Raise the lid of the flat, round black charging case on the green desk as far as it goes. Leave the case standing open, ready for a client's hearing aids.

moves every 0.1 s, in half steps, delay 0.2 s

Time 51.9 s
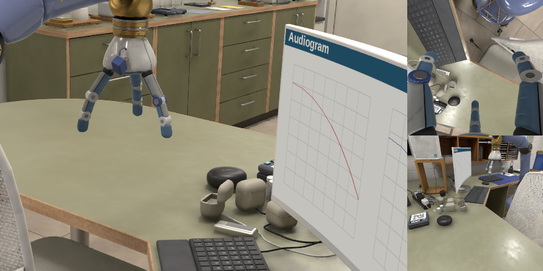C517 R473580534501600501418500557142t500418647i571541647m429541647e426539470

hold
R501502502
R508508509497500495500
R521520520492498488500
R533534533489496481500e522512529
R543544548486494473500e530518537
R551550564486490466500e534524547
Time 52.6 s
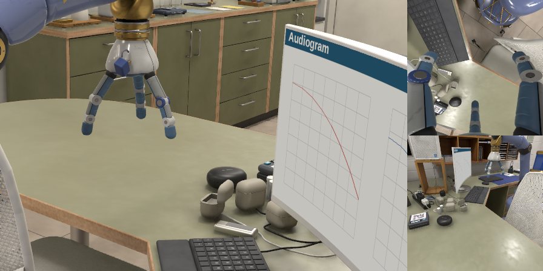C517 R476583537506600497418507556142t500418647i571541647m429541647e428541474

R556556585490486461500e539530553
R559558603498482458500e546538556
R557556621507478457500e548546556
R548550634515474458500e549552554
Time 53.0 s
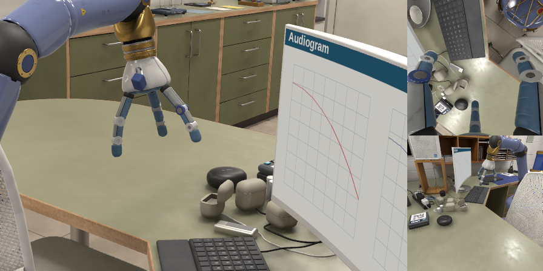C517 R488595553532594490418533548142t500418647i571541647m429541647e438548486

R539542645524472461500e551556550
R527532646532472466500e550556541
R520520642538474471500e548558535
R516508632543476478500e548558528
